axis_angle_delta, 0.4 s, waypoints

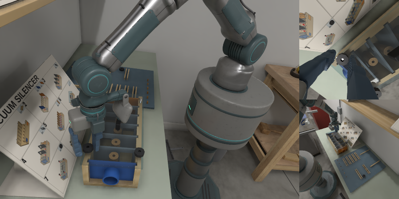R 508 428 128, 1 0 -100, -76 -65 -1, 38. Base. Camera 353 820 621, 2 -81 -58, -98 -12 14

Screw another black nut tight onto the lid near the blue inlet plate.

position: 1.5 -0.6 0.0; rotation: 0.00 0.00 1.00 55.2
base: 0.0 0.0 0.0
